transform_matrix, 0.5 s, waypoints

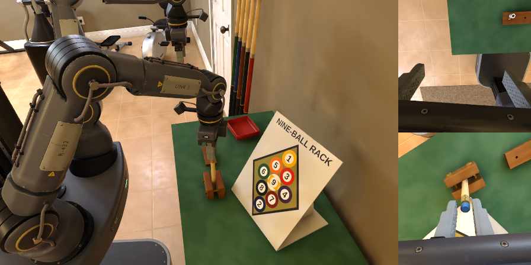R 459 66 168, 0 0 -100, 26 96 0, 21. L 372 404 315, 0 0 -100, 0 -100 0, 110. Base. Camera 453 -548 732, -3 78 -62, 100 -1 -7
right matrix: -0.965 0.263 0.000 0.459 0.263 0.965 0.001 0.066 0.000 0.001 -1.000 0.168; gripper: 0.021
left matrix: 1.000 0.000 -0.002 0.372 0.000 -1.000 -0.001 0.404 -0.002 0.001 -1.000 0.315; gripper: 0.110
base: 0.000 0.000 0.000

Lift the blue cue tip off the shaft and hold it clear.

right matrix: -0.151 0.989 -0.003 0.458 0.989 0.151 0.000 0.066 0.000 -0.003 -1.000 0.167
left matrix: 1.000 0.000 -0.001 0.372 0.000 -1.000 0.000 0.404 -0.001 0.000 -1.000 0.315
